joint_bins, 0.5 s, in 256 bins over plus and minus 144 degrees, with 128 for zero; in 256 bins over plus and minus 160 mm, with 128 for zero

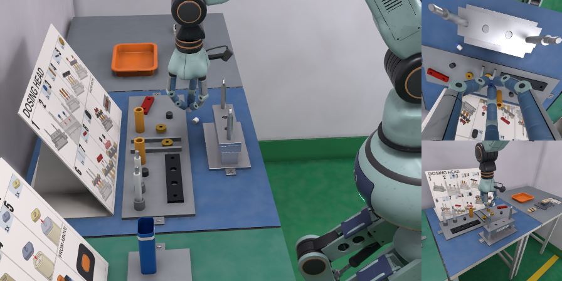R joints 3 16 101 -6 53 -75, 462 -46 132, 1 -9 -100, 24 97 -9, 8, tips 0 -13 146, 10 5 146, -11 7 146. Torso joints 202. Camera 457 1102 811, -3 -82 -56, -100 3 1

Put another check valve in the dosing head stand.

129 120 144 129 120 132 0 128 128 128 129 128 129 128 127 128 128
